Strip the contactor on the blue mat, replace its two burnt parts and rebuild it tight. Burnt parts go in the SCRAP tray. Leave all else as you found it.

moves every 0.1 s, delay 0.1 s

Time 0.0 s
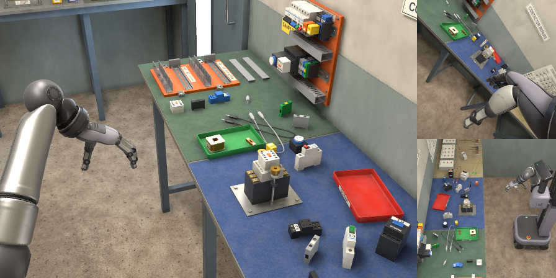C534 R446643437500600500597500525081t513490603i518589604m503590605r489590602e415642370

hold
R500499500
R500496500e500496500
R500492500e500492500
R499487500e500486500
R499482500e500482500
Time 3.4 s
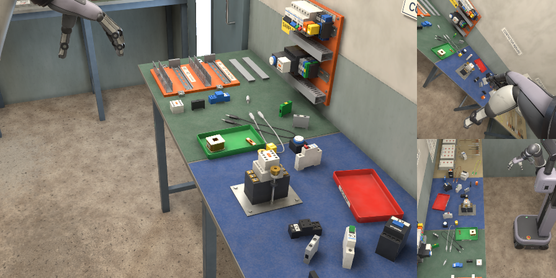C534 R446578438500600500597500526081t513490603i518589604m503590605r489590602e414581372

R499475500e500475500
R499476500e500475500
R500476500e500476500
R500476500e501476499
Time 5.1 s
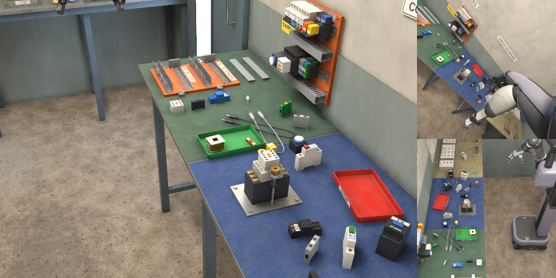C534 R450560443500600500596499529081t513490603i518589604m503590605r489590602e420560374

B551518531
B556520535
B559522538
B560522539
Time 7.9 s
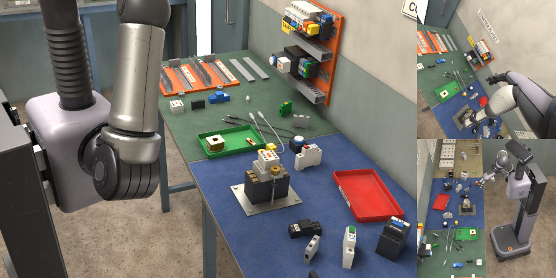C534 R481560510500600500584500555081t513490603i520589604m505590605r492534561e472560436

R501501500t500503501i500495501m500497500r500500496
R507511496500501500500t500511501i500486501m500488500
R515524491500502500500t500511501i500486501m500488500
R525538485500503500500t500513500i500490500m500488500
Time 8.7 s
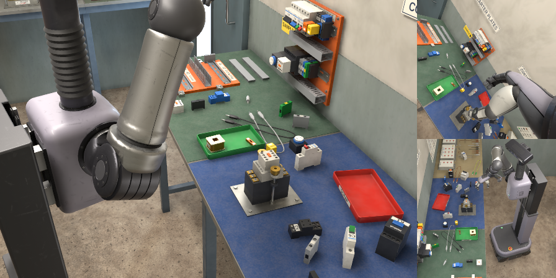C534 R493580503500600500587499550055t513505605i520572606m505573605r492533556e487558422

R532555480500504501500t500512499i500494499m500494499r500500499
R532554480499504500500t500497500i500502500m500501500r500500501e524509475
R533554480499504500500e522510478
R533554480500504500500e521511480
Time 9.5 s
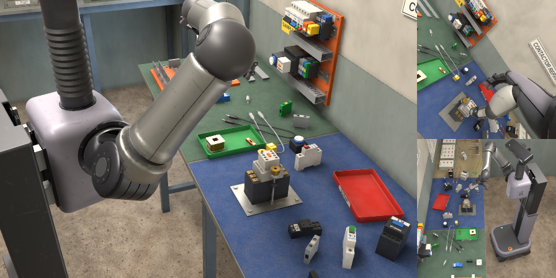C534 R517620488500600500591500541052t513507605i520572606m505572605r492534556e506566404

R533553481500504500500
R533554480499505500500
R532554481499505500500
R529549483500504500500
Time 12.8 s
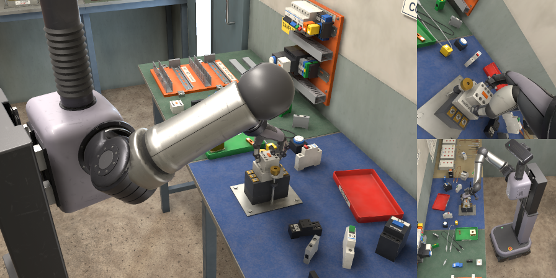C534 R538667476500600500595500532042t513512605i520567606m505566605r492534556e522583405

Rt500504500i500494500m500500499
Rt500504500i500499500m500501500
Rt500508499i500496499m500495499r500500499
Rt502525493i499487497m499486496r500500498
Rt504538484i498478493m499479492r500500497
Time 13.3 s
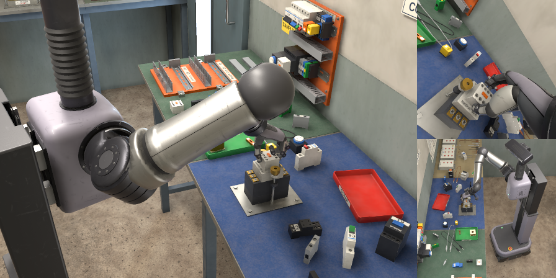C534 R538667476500600500595500532037t513515605i520564606m505565605r492534556e522583405

Rt505541481i498477493m499478491
Rt505541480i498475492m499477491r500500498
Rt505541481r500500498
Rm500477491r500500498
Rr500500498
hold
Rt504542480r500500498
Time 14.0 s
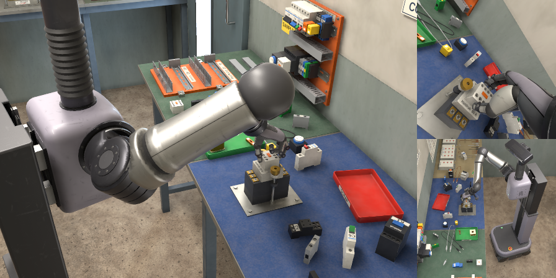C534 R538667476500600500595500532033t513517605i521563605m505563605r492534551e522583405

R499498501
R499496501
R499494501r500501498
R499491501
R499489501
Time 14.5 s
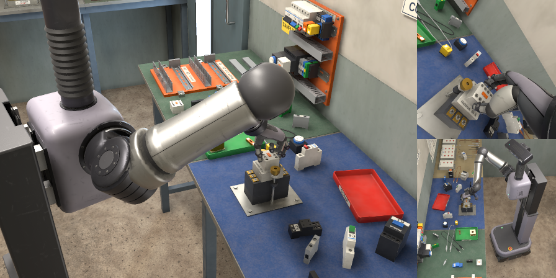C534 R538667476500600500595500532033t512516605i521562605m506563605r492534548e522583405

R499490500
R499490500t506542480i496477493r499501499
R499489500
R499489500
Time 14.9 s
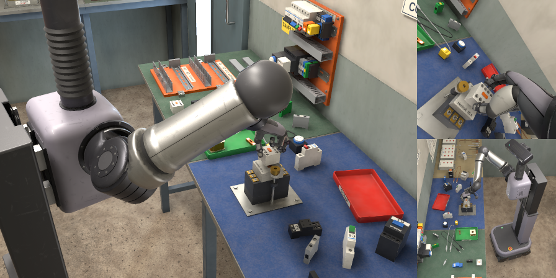C534 R538663476500600500595500532033t512517605i520562605m506563605r491535547e521581403

R499488500
R499487501
R499490501
hold
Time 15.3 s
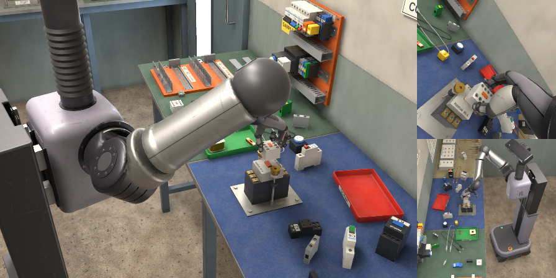C534 R538659476500600500595500532033t513517605i519563605m505563605r491536547e520580402

hold
hold
R500501514500509500500t505540482i499477493m499479492r500501500
R502502529500519500500t504537485i499479494m499481493
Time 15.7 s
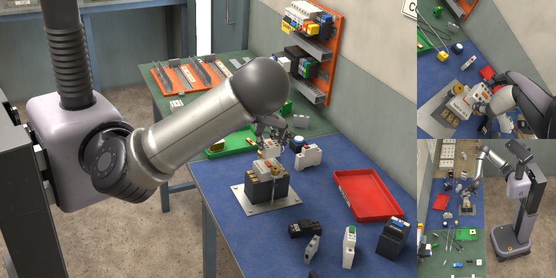C534 R539658476500600500595500531033t513517605i519563605m505563605r491536547e519579401

R502505544500528500500t503534487i498480495m500482494
R502510552500532500500t503533488i498481495m500483494
R501522549500531499500t503531489i498482496m500483495
R501534541501527499500m500484495
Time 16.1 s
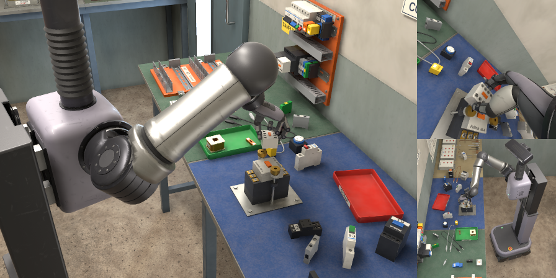C534 R540661492500600500600500497034t513516605i520563605m505563605r491537547e518581421

R501545534501522499500t502530490i499483496
R501551529501518499500t502529490
R500554521500514499500
R500553514500509499500
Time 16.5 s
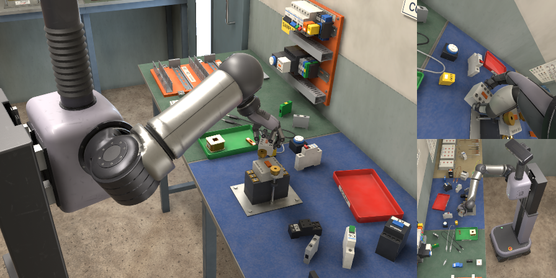C534 R541678504500600500595500470034t513516604i520563606m506563605r491537547e515595443

R500543507501505500500i498484496m499485495
R500530502
R499515500t503529491
R499506499
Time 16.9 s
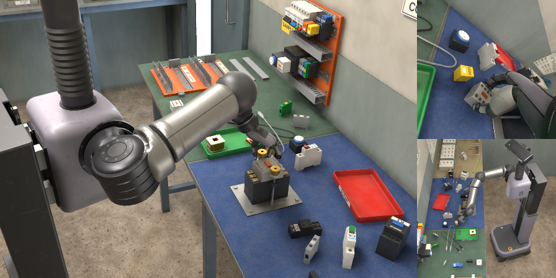C534 R541692507500600500593500464034t513516604i521562606m506563605r491537547e513608451

hold
hold
R499499500
Rt502522494i498488497m499489496
Rt501508499i499496499m500496499
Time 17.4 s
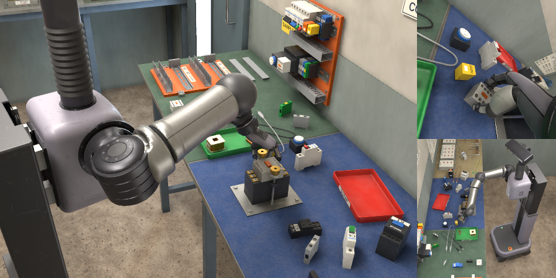C534 R541693507500600501593500464034t513516605i521562606m506563605r491537547e513609451

Rt500499500i500501500m500501500
Rt500498500i500502500m500502500
Rt500498500i500503500m500503500
Rt500497500i500504500m500504500
Rt500493500i500507500m500507500r500499504
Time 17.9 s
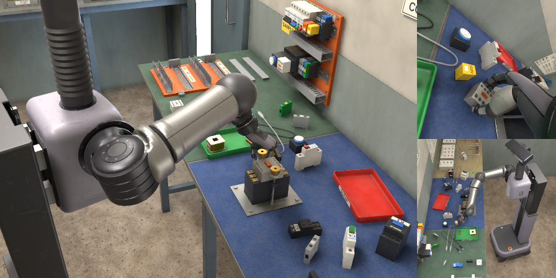C534 R541693507500600501593500464040t513513605i520565605m506565605r491537547e513609451

Rt500495500i500504500m499504500
Rt500498500r500499504
Rr500499504
Rr501499504
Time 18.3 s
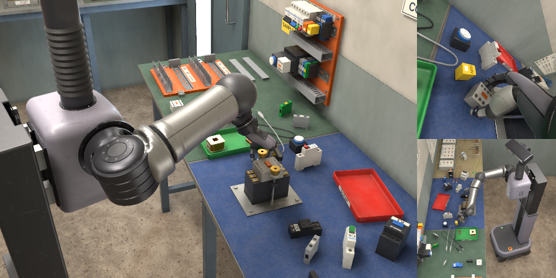C534 R541693507500600501593500464050t513508605i520570605m506570605r491535550e513609451

Rt500501500r501499504
hold
hold
hold
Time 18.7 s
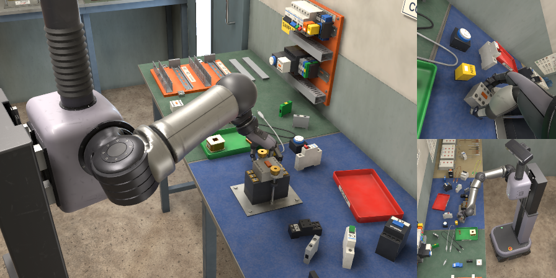C534 R541693507500600501593500464049t513509605i520570605m505570605r492534555e513609451

hold
R499500499
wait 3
R499492499
R499486499
R499481500
R499482500
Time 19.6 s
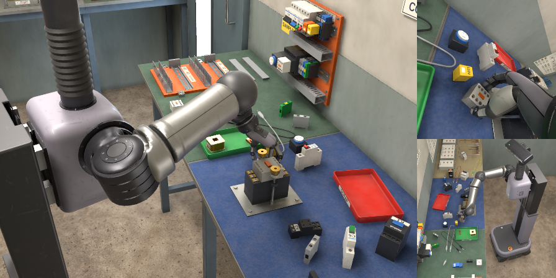C534 R541691506500600501593500464049t513509605i520570605m505570605r492534555e514608450

R499487500
hold
hold
hold
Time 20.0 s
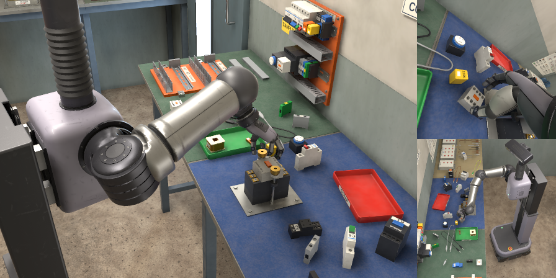C534 R541687506500600501593500464049t513509605i520570605m505570605r492534555e514605449

R498487494500494500500t500504500i500496500m500496500
R496473486500487500500t500511500i500488500m500488500
R494458477500479500500t500511500
R492452471499474500500t500507499i499497499m500497499
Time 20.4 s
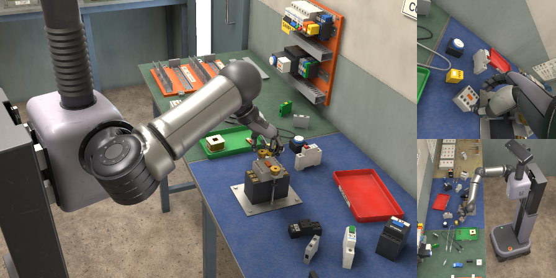C534 R540681504500600501596500473035t513515605i520563606m505563605r492534555e515600446

R491453467499469500500t500501500i500497500m500497500
R490459465499467500500t500503499i500497499m500497499
R490473466500468500500t501514497i499491499m500492498r500500498
R490486470500472500500t500504500i500498500m500499500r499500500
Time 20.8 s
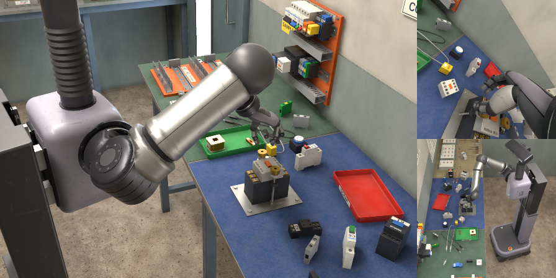C534 R537665492501600500599499511025t513520604i520557605m505558605r492534555e518584427

R493496481499482501500t501511497i499495499m500495499r500500499
R496499492t499494502i500504501m500503502r500500501
Rt499494501m500503501
R499500501500500500500
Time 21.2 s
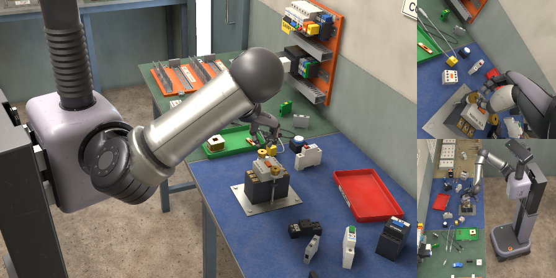C534 R535663485500600500595500532017t513526604i519555605m505556605r492534555e519580413

hold
hold
R499507500
R499514501
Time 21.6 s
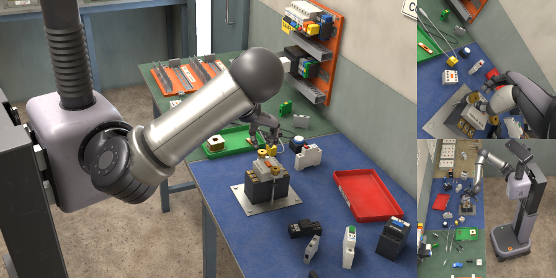C534 R535663485500600500595500532024t512521604i519558606m505558605r492534555e519580413

R499517501
R498514503
R491508511
R485503519e498506520
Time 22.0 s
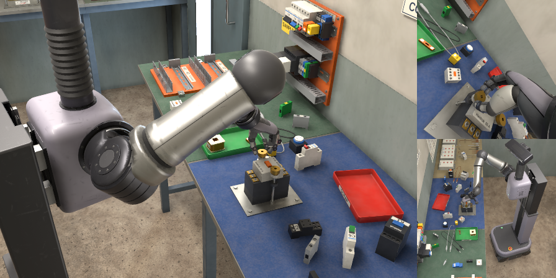C534 R535669486500600500595500532024t512521604i519558606m505558605r492534555e520582415

R492501521
R504500516m500498500
R515499501m500499500
R518499487
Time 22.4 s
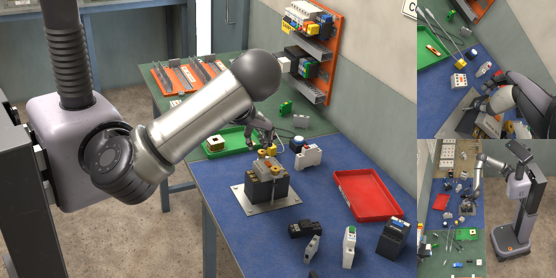C534 R534670492500600500595500532024t512521604i519558606m505558605r492534555e520584421

R516499474
R511499468
R503500467t494501500
R496500471t490506500
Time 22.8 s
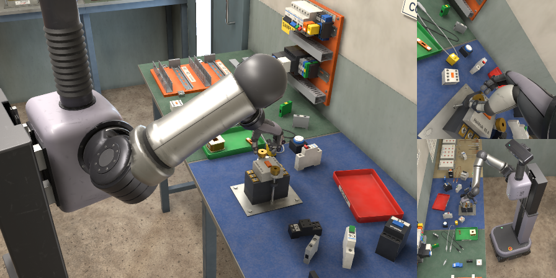C534 R538669484500600500595500532031t520514605i519558606m505558605r492534555e521584414

R488500487t494507499
R482499504t499502500
R480499520
R482499530t501499500
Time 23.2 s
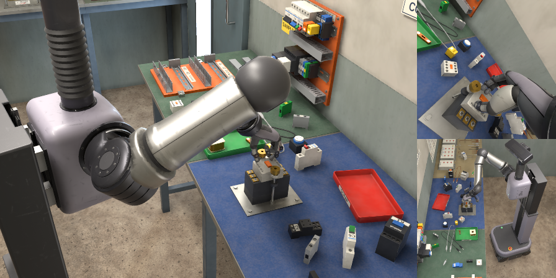C534 R535669480500600500595500532024t511521605i519558606m505558605r492534555e521582410

R488500534
R493500532i501492499
R503500521m501494498
R515498507i500499500
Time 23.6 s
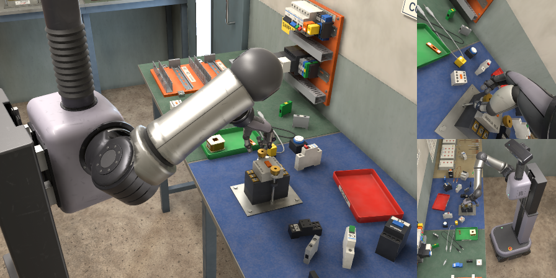C534 R532669491500600500595500532025t512521605i520558605m505559606r492534555e520583420

R521499489m500499500
R519499477
R512499469
R506500467e505499469
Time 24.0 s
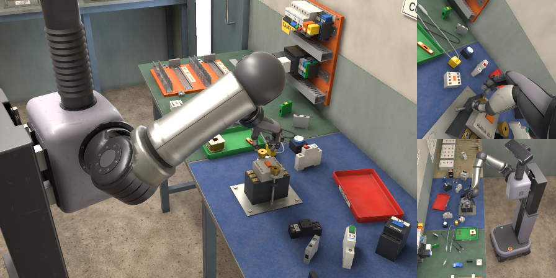C534 R538669488500600500595500532027t520518605i520558606m506558605r492534555e521584418

R498500471t491506499
R489500482t493509499
R481500501t498503500
R479499517t500501500
